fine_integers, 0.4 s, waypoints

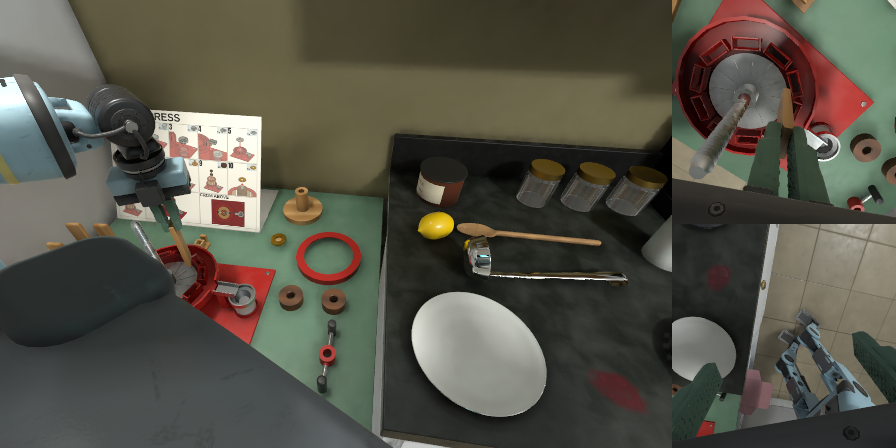R 348 -276 1261, 0 0 -100, -64 -76 -1, 110. L 321 538 1011, 0 1 -100, 78 -63 -1, 8. Base. Head 33 43. Camera 122 45 1415, 61 40 -68, 54 -84 0
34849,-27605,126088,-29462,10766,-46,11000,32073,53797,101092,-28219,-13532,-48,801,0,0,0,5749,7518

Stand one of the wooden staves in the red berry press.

34908,-27622,126086,-29459,10765,-41,11000,32216,50513,100646,-29182,-11352,-29,0,2,4,0,5743,7517
